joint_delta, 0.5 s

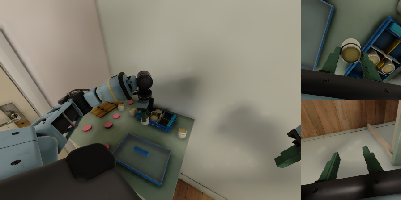R joints 125 33 -76 103 95 -102 57, 496 -128 543, 14 4 -99, -24 97 0, 50. L joints 96 61 -57 107 85 -107 -20, 476 354 434, -1 -1 -100, 88 47 -2, 44. Torso joints 405. Base. Head 41 32. Camera 181 59 801, 64 56 -53, 66 -75 0

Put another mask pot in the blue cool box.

R500500500501500500501500 L595337403303458526296490 B500500500 E500500
